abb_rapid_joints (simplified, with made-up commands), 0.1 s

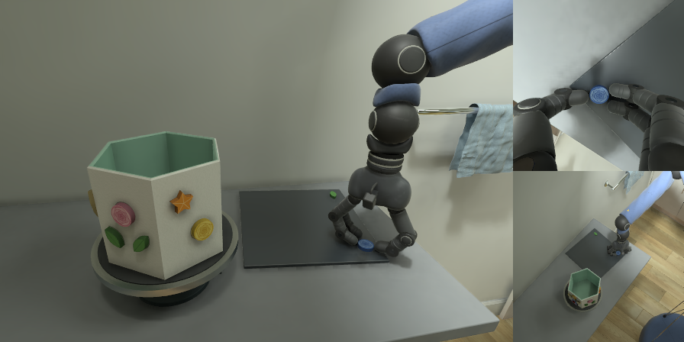R joints 84 52 -114 109 -63 -14 124, 640 -342 15, 0 -1 -100, 94 35 0, 30, tips 0 -27 159, 15 25 160, -15 25 161. Torso joints 821. Camera 346 129 408, 76 -50 -42, -54 -84 2
MoveAbsJ [83.5,52.5,-114.2,108.9,-63.4,-13.6,123.9], v10, fine, tool0;
g_MoveTo 30.1;
Set_thumb [0.0,-27.1,159.0];
Set_index [15.2,25.5,159.8];
Set_middle [-15.2,25.4,160.5];
Set_torso [821.1];

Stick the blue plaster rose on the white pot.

g_MoveTo 22.9;
Set_thumb [0.0,-22.1,158.0];
Set_index [15.2,20.5,159.8];
Set_middle [-15.2,19.4,159.5];
